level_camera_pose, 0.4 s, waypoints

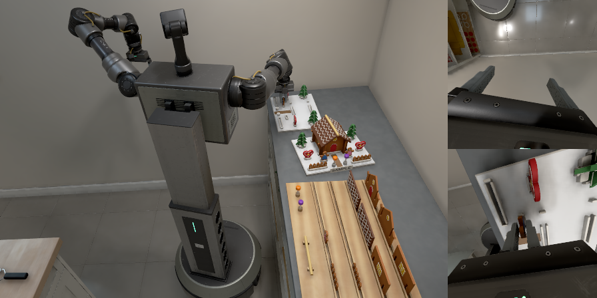R 246 1131 1635, 0 100 0, 100 0 2, 16. L -540 855 1625, 0 100 0, -96 0 28, 110. Base. Camera 1189, -7 67 74, 100 10 0
R562783659500600500600500502016 L365714656500600500404500528110 B500500500

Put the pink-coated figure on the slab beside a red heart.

R561783659500600500600500503024
